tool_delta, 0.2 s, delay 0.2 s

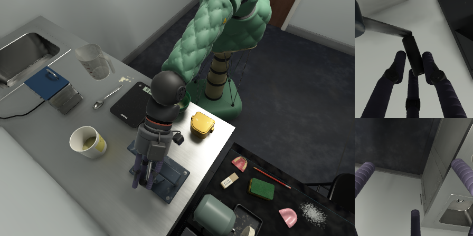R -185 348 963, 0 100 0, 15 0 -99, 102. L -105 479 79, -30 66 -69, 92 2 -39, 26. Camera 1648, -3 88 48, 100 3 0

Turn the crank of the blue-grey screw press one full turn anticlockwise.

R500501500500500500501 L524548472499500502474
